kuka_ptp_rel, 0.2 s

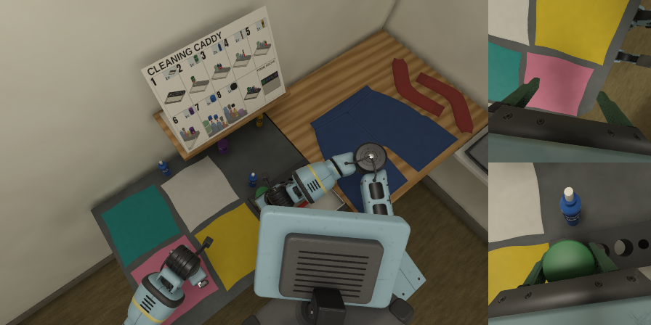R joints -39 142 64 121 67 -68 89, 520 -156 80, 42 0 -91, 1 -100 1, 71. L joints 124 48 -74 120 99 -104 -16, 435 201 184, 0 0 -100, -100 0 0, 110. Torso joints 317. Base. Camera 286 114 1210, 32 -24 -92, -60 -80 0

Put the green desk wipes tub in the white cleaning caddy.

R: GRIP(84.7)
